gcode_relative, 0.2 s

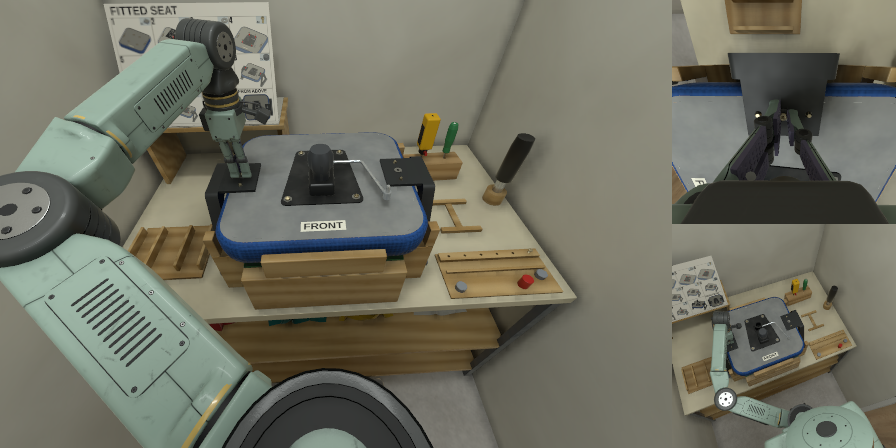R 774 178 954, -1 2 -100, 100 -1 -1, 8. Base. Head -4 47. Camera 235 -5 1328, 68 -5 -73, -7 -100 0

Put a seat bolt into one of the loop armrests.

G91 G1 X0.1 Y-0.1 Z-1.5 A0.0 B0.0 C0.0 S7.3
